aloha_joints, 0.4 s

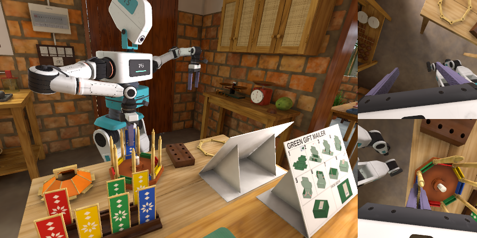R joints 81 77 -99 136 -104 80 5, 297 -290 106, 0 0 -100, 83 -55 0, 5. L joints -15 108 29 118 -68 93 -145, 348 375 300, 0 0 -100, 0 -100 0, 128. Torso joints 374. Base. Camera 837 -899 538, -40 85 -35, 90 44 6
[-0.269, 1.887, 0.513, 2.055, -1.195, 1.624, -2.525, 1.00, 1.420, 1.336, -1.720, 2.377, -1.810, 1.396, 0.083, 0.04, 0.374, 0.000, 0.000, 0.000]

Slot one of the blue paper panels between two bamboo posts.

[-0.268, 1.888, 0.515, 2.053, -1.192, 1.626, -2.525, 1.00, 1.394, 1.324, -1.740, 2.364, -1.845, 1.369, 0.094, 0.00, 0.373, 0.000, 0.000, 0.000]
